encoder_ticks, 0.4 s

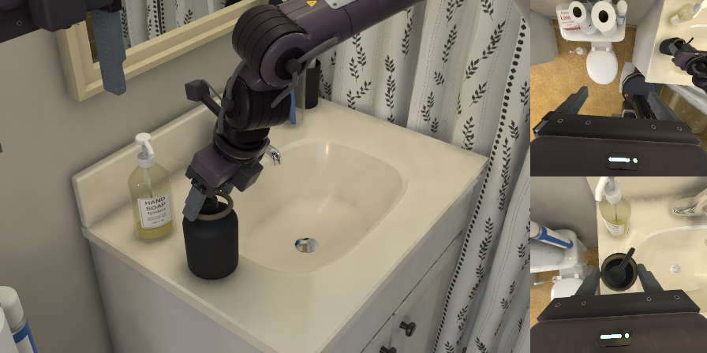R joints 90 -7 -110 60 -62 -13 157, 604 88 131, 43 2 -90, 3 -100 -1, 67. L joints -26 146 27 85 -82 50 115, 501 356 436, 0 0 -100, 0 -100 0, 110. Torso joints 857. Camera 97 591 676, 51 -63 -58, -78 -62 0
3073,1964,793,2735,1343,1895,3838,67,1755,3714,2358,3010,1115,2612,3358,110,857

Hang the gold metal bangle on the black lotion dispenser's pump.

3041,1963,822,2717,1331,1850,3809,58,1755,3714,2357,3010,1114,2612,3358,110,856
